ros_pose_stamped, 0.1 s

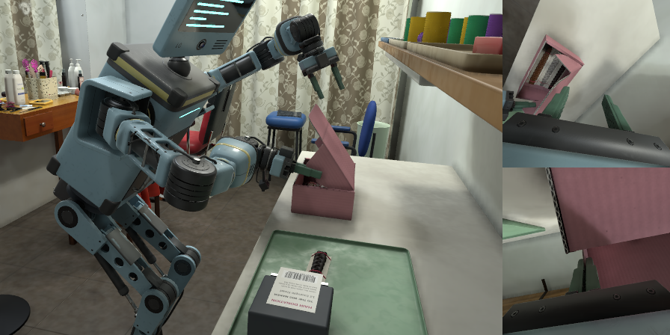R 590 -127 120, 98 2 -20, -3 100 -3, 2. L 593 140 310, 48 -5 -88, 81 42 41, 61. Base. Camera 652 -1235 484, -21 93 -31, 97 23 4
right_pose: {position: {x: 0.5898, y: -0.1268, z: 0.1202}, orientation: {x: -0.022, y: 0.773, z: -0.002, w: 0.634}}
right_gripper: {position: 0.0024}
left_pose: {position: {x: 0.5930, y: 0.1399, z: 0.3103}, orientation: {x: 0.525, y: 0.814, z: 0.110, w: 0.221}}
left_gripper: {position: 0.0614}
base: {forward: 0.0000, left: 0.0000, turn_left: 0.000}

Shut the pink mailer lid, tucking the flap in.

right_pose: {position: {x: 0.5908, y: -0.1269, z: 0.1192}, orientation: {x: -0.023, y: 0.774, z: -0.003, w: 0.632}}
right_gripper: {position: 0.0032}
left_pose: {position: {x: 0.6019, y: 0.0967, z: 0.3098}, orientation: {x: 0.590, y: 0.774, z: 0.124, w: 0.195}}
left_gripper: {position: 0.0664}
base: {forward: 0.0000, left: -0.0001, turn_left: 0.000}
